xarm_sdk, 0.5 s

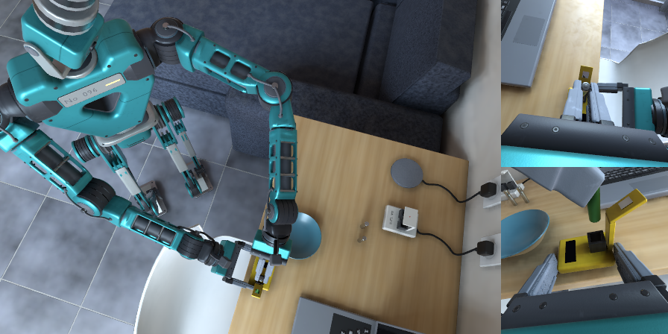R 635 163 21, 64 62 -45, 69 -72 0, 89. L 662 170 113, 49 -51 -71, -72 -69 0, 13. Camera 685 121 1047, -31 17 -93, 47 88 0
right.set_servo_cartesian([634.5, 162.9, 20.7, 179.7, -63.5, 44.3])
right.set_gripper_position(806)
left.set_servo_cartesian([661.8, 170.0, 113.1, -179.9, -45.0, -46.2])
left.set_gripper_position(117)

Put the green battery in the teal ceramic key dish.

right.set_servo_cartesian([634.5, 163.0, 20.5, 179.7, -63.5, 44.2])
right.set_gripper_position(705)
left.set_servo_cartesian([643.0, 224.9, 112.4, -181.1, -34.1, -37.7])
left.set_gripper_position(50)
